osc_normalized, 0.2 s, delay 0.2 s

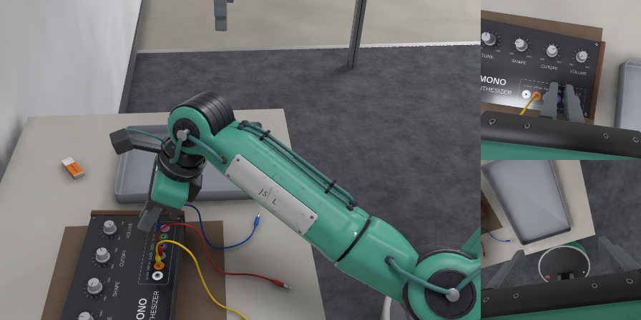R 711 -91 303, 0 0 -100, 0 -100 0, 110. L 798 274 117, 45 4 -89, 9 -100 0, 11. Camera 602 846 732, 7 -76 -64, -100 -9 0

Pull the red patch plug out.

[0.000, 0.000, 0.000, 0.000, 0.000, 0.000, -1.00, -0.008, 0.026, -0.003, 0.000, 0.000, 0.000, 0.81]
